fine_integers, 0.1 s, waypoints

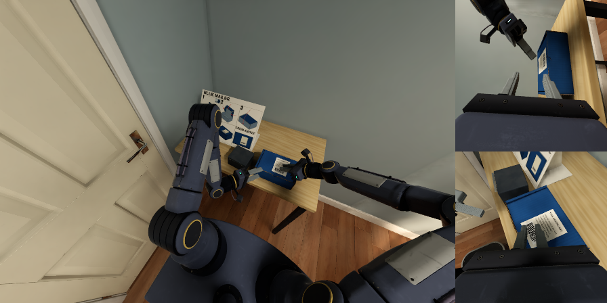R 540 -35 125, 25 68 -69, 94 -34 -1, 16. L 440 70 141, 76 -64 -10, -8 7 -99, 50. Base. Camera 41 34 783, 55 28 -79, 45 -89 0
54010,-3453,12530,-20754,-14442,-8883,1629,43998,7024,14149,-8381,18013,-16248,5022,0,0,0

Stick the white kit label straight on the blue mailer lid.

50863,-6392,17603,-20767,-14420,-8963,5629,44031,6962,14065,-8386,17968,-16240,5022,-2,1,0
